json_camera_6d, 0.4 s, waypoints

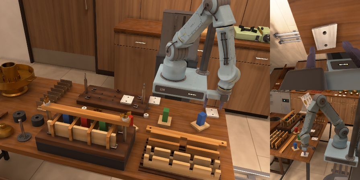R 433 88 1190, -5 86 51, -99 -12 10, 67. Base. Camera 704, 5 -86 -51
{"arm": {"position": [0.433, 0.088, 1.190], "rotation": [-0.148, 0.502, -0.852, -0.988, -0.117, 0.103], "gripper": 0.067}, "base": [0.000, 0.000, 0.000]}

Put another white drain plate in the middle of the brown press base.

{"arm": {"position": [0.428, 0.115, 1.196], "rotation": [-0.146, 0.501, -0.853, -0.988, -0.116, 0.101], "gripper": 0.067}, "base": [0.000, 0.000, 0.000]}
